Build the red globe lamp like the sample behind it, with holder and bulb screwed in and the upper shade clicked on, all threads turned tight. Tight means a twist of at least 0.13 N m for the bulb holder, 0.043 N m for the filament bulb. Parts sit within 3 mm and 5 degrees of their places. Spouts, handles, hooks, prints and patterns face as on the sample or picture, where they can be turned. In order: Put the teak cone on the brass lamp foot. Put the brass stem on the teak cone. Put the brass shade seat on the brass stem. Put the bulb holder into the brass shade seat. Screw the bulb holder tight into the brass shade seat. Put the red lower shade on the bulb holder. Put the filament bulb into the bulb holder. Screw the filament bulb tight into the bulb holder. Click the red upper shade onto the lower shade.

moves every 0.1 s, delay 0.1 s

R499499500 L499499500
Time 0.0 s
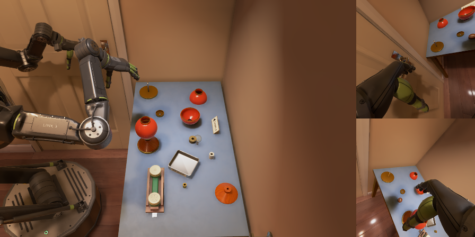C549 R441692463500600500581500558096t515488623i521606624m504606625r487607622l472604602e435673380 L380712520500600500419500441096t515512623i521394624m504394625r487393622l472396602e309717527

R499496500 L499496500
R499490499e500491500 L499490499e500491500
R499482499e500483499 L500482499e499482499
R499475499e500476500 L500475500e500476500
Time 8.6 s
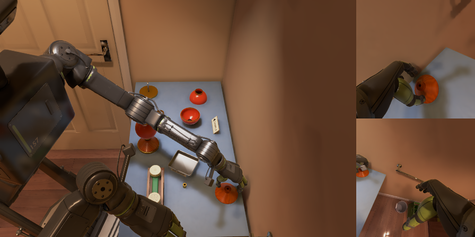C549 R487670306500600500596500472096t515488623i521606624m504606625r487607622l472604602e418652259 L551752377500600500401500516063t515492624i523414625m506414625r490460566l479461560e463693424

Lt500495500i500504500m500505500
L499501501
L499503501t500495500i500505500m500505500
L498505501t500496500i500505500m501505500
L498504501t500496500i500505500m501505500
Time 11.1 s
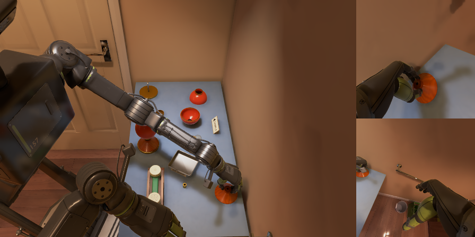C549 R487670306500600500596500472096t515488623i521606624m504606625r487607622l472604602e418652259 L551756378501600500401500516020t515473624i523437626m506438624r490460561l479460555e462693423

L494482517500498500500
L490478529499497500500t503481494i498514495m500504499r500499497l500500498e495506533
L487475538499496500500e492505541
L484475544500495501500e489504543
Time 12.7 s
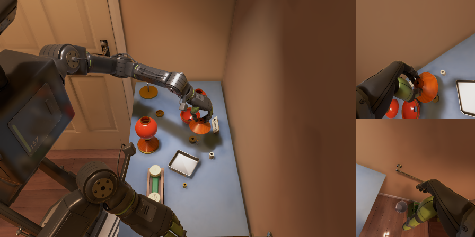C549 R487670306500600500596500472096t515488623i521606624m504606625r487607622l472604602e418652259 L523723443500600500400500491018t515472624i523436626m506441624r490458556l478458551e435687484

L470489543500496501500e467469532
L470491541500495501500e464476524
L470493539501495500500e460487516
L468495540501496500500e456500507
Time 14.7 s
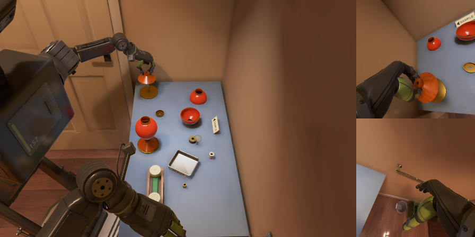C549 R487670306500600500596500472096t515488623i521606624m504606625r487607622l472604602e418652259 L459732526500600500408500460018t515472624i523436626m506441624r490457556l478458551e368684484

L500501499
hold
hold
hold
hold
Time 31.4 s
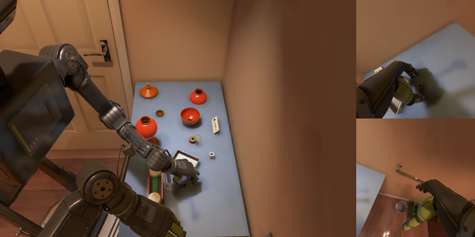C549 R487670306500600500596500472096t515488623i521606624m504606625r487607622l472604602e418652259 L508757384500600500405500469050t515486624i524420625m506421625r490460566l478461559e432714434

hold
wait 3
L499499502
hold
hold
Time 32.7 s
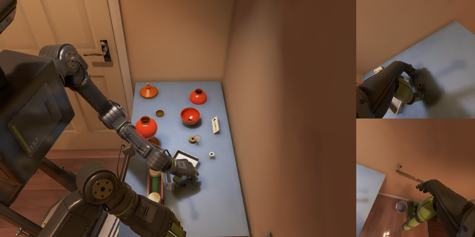C549 R487670306500600500596500472096t515488623i521606624m504606625r487607622l472604602e418652259 L508758385500600500405500469041t515482624i524425625m507425625r490460566l478461559e431714435

L499504501t500496500i500505500
L499504500t500496500i500505500m500505500
L500504500t500496500i500505500m500505500
L500504501t500496500i500505500m500505500
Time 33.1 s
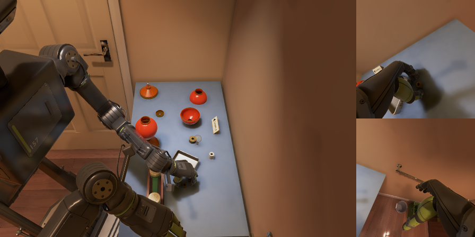C549 R487670306500600500596500472096t515488623i521606624m504606625r487607622l472604602e418652259 L508760385500600500405500469031t515477624i524431625m507431625r490460566l478461559e431714435

L499503501t500496500i500505500m500505500
L499503501t500496500i500505500m500505500
L499501500t500495500i500505500m500505500
Lt500495500i500505500m500505500
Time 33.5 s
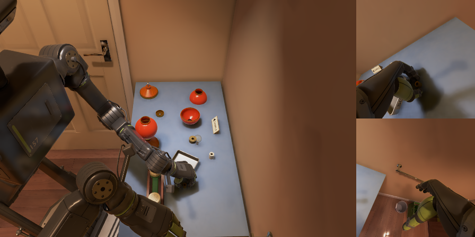C549 R487670306500600500596500472096t515488623i521606624m504606625r487607622l472604602e418652259 L508762385500600500405500469021t515473624i524437625m507437625r490460566l478461559e431715435

Lt500495500i500505500m500505500
Lt500495500i500505500m500505500
Lt500495500i500506500m500505500
Lt500500499i500500499m500505500
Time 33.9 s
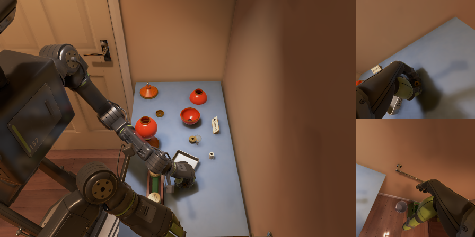C549 R487670306500600500596500472096t515488623i521606624m504606625r487607622l472604602e418652259 L508762385500600500405500469010t515468625i524442626m507443625r490460566l478461559e431715434

Lt501490497i499505498m499504498r500500499
Lt502481493i498508496m499507495r500500497l500500498
Lt503477492i498510496m499507495l501500497
Lt502483494m500505497r500500497
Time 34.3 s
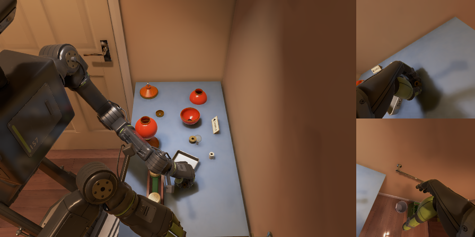C549 R487670306500600500596500472096t515488623i521606624m504606625r487607622l472604602e418652259 L508762385500600500405500469007t515466624i524443625m506446625r490460565l478461559e431715434

L499496501r500500497l501499498
L499490501i497511496m500506497r500500497l500500498
L497481505500498500500t503483494r500500497l500500498
L492472510500495500500r500500497l500500498
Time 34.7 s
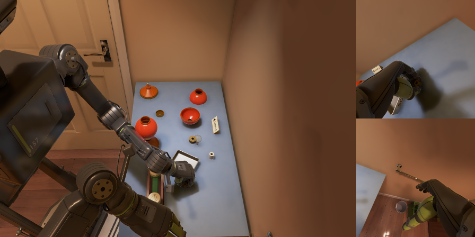C549 R487670306500600500596500472096t515488623i521606624m504606625r487607622l472604602e418652259 L508761385500600500405500469005t514465624i525443625m506446624r490460561l479460556e431715435

L486467519500493500500i497512496m499507497l500499498
L481465529500492500500t503481493i497513495m499507496r500499498l500499498e492500520
L479466538500491500500t503479492i497514494m499508496l500499498
L479470543500491500500t504478492m500508496r499499498
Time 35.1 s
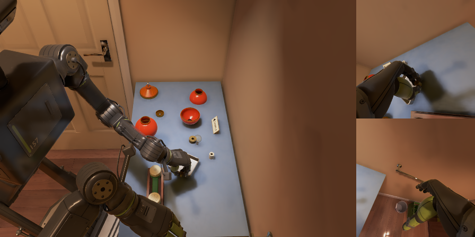C549 R487670306500600500596500472096t515488623i521606624m504606625r487607622l472604602e418652259 L503748393501600500408501460005t515465624i524443626m506446624r491460558l479459553e428715440

L481475546500491501500
L483479550501491501500r499499499l500499499
L486483552501491500500
L488486553500491500500e485491533
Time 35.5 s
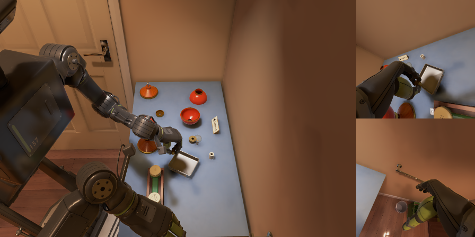C549 R487670306500600500596500472096t515488623i521606624m504606625r487607622l472604602e418652259 L494737412500600500415500448005t514464624i525443625m507446625r490459557l478459552e421714452

L490489553500491501500i496514494m499509495r500498499
L492491555501491500500
L493494555501491500500
L493496555500491500500
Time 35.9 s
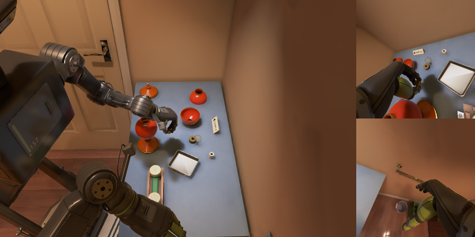C549 R487670306500600500596500472096t515488623i521606624m504606625r487607622l472604602e418652259 L490732435501600500422500437005t514464624i525443625m506446624r490457556l478458551e413710466

L493497555500490500500
L493498555501491500500e480485522
L493499554501491500500e480485520
L492500555501491500500
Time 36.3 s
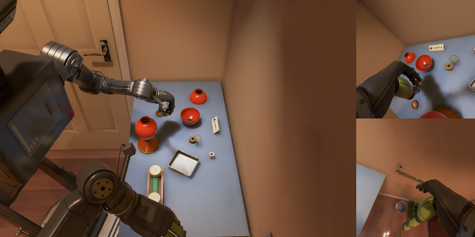C549 R487670306500600500596500472096t515488623i521606624m504606625r487607622l472604602e418652259 L487731459500600499432500427005t514464624i526443625m506446624r490457556l478458551e403704476

L490501555501491500500
L488502553501491500500
L486503553500491500500t505479492i495515494
L483503552500491500500e481491506
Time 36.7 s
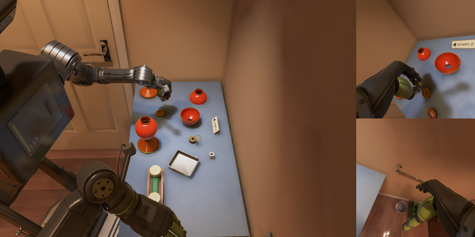C549 R487670306500600500596500472096t515488623i521606624m504606625r487607622l472604602e418652259 L483732483500600500442500418005t514464624i526443625m506446624r490457556l478458551e394699481

L480503550501491500500e480491504
L476504550501490499500e480492502
L473506547501491499500m499507496
L471507544501491500500
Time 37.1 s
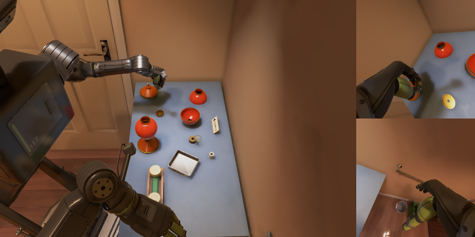C549 R487670306500600500596500472096t515488623i521606624m504606625r487607622l472604602e418652259 L474734506500600499455500411005t516465624i524442626m506446624r490457556l478458551e386695483

L471508539501491500500
L473509531500493500500
L480508521501495500500
L489508510
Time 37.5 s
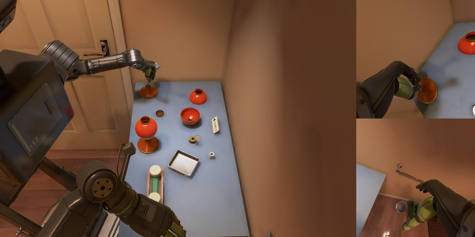C549 R487670306500600500596500472096t515488623i521606624m504606625r487607622l472604602e418652259 L462739523501600499466499406005t516464624i524442626m505446624r490457556l478458551e378694481

L496506503501499500500
hold
hold
hold
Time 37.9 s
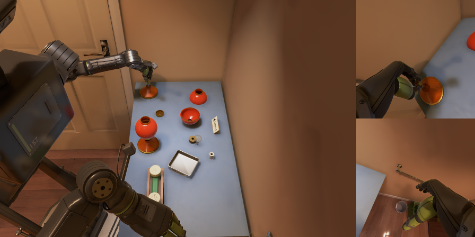C549 R487670306500600500596500472096t515488623i521606624m504606625r487607622l472604602e418652259 L460741526501600500468500405005t516464624i524442626m505446624r490457556l478458551e377695480

Lt502479491m500506497
hold
hold
L499499498t503479492i497517493
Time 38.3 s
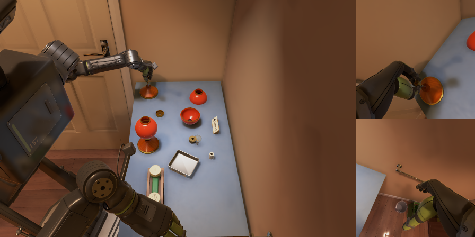C549 R487670306500600500596500472096t515488623i521606624m504606625r487607622l472604602e418652259 L460741526501600500468500405005t515464623i524442626m505446624r490457556l478458551e377695480

hold
hold
L500498499
Lt506481493i494517492m500507497
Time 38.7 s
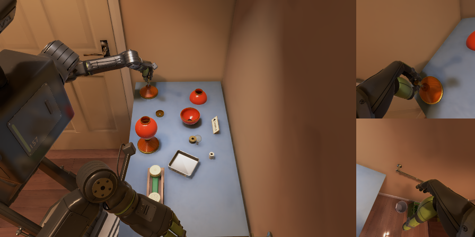C549 R487670306500600500596500472096t515488623i521606624m504606625r487607622l472604602e418652259 L459742525501600500468500405003t513463623i526443626m505446624r490457556l478458551e377695480

L499499499502500498500
L497501498505500495500e490502492
L496502497506500495500t506480492i496517492m500505497
L497502498m501504498
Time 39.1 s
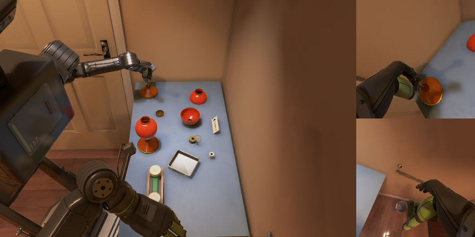C549 R487670306500600500596500472096t515488623i521606624m504606625r487607622l472604602e418652259 L459742525505600505468506405003t515464624i524442626m505448624r490457556l478458551e375695478

L499502499501500499500i496519492m501503499
L500503499
L500503499t503480492i497518493m500502499
L500502500
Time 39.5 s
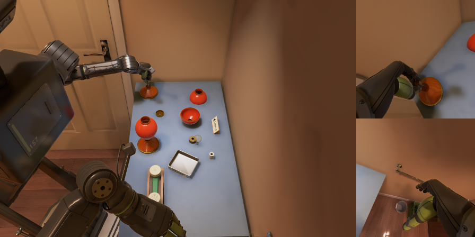C549 R487670306500600500596500472096t515488623i521606624m504606625r487607622l472604602e418652259 L459744525506600507468508406004t518464624i522440626m506450623r490457556l478458551e373696476

L499502500t499483494i498520492m500497501
L499503499m500498501
L500505499t503483493i494519491m500501499
L500504500m500504498
